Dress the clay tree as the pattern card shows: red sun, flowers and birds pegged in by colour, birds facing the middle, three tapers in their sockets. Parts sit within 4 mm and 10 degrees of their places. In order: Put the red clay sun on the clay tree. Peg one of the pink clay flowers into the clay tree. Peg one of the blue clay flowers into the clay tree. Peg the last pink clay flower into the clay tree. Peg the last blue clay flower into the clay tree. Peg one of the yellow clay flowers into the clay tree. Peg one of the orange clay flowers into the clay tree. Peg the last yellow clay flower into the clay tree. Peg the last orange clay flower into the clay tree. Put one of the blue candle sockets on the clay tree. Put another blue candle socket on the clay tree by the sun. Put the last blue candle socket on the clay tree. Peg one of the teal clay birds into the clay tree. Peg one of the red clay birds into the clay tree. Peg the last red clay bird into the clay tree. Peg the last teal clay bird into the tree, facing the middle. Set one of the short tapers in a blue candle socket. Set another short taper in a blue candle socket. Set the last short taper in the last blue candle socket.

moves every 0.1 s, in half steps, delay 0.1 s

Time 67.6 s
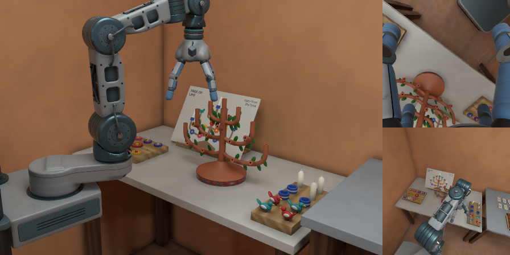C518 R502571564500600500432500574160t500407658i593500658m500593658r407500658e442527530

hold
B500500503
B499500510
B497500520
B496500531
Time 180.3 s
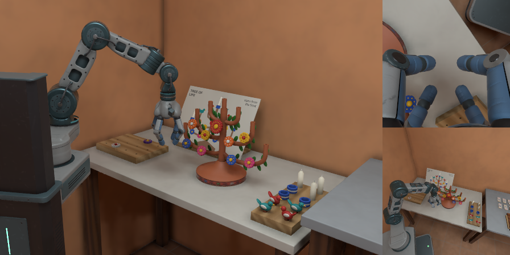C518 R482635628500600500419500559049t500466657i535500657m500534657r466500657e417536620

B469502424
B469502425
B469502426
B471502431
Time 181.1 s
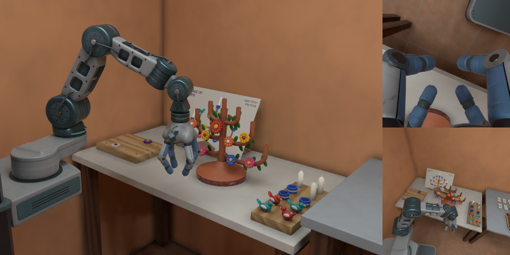C518 R493635557500600501450500587049t500466657i535500657m500534657r466500657e431536573

R499500504 B494501487
R499500504 B501501495
B510501495
B520501488
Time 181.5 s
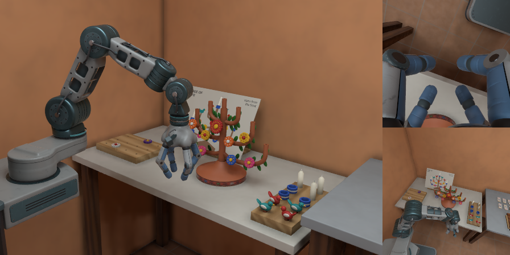C518 R493634553500600501453500588049t500466657i535500657m500534657r466500657e432536571

B530500479
B539500470
B548499466
B554499462
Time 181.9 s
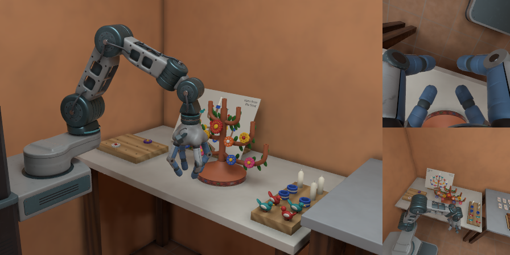C518 R505634558501600501460500591049t500466657i535500657m500534657r466500657e446536581

B559498458
B563498456
B566497455
B566497455
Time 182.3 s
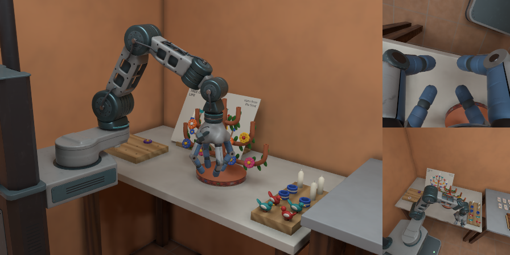C518 R525635563500600500472500596049t500466657i535500657m500534657r466500657e469536593

R500500498 B564497456
B560498460
B556498463
B550498467
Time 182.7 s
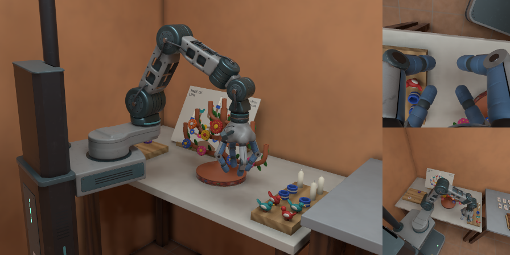C518 R545635564500600500484500599049t500466657i535500657m500534657r466500657e493536601

B542498472
B533499480
B523499487
R500500502 B512499493
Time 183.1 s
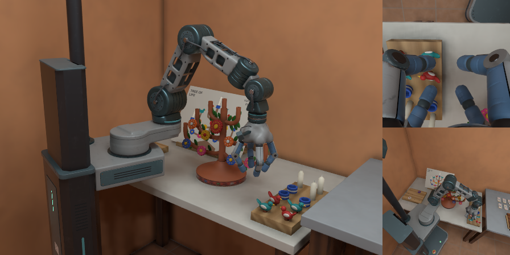C518 R556635564500600500491500600049t500466657i535500657m500534657r466500657e506536605

hold
hold
R511496508 B500500500
R528496518
